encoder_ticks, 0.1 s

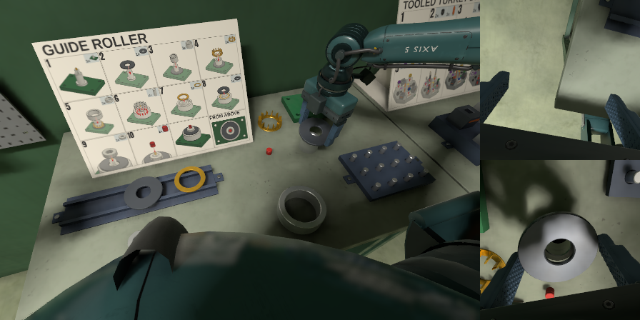R joints 109 62 -122 105 -85 73 -66, 440 -328 69, 0 1 -100, -97 -26 0, 83. L joints 104 91 -97 133 -85 96 -138, 300 353 145, 0 0 -100, 0 -100 0, 110. Torso joints 395. Base. Head -17 52. Camera 102 -22 466, 59 -18 -78, -29 -96 0
3287,2757,660,3239,1080,2878,1300,83,3234,3081,949,3560,1083,3137,483,110,395,0,0,2048,1853,2635

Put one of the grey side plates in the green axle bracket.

3295,2757,665,3237,1088,2893,1288,68,3234,3081,949,3560,1083,3137,482,110,395,0,0,2048,1854,2635
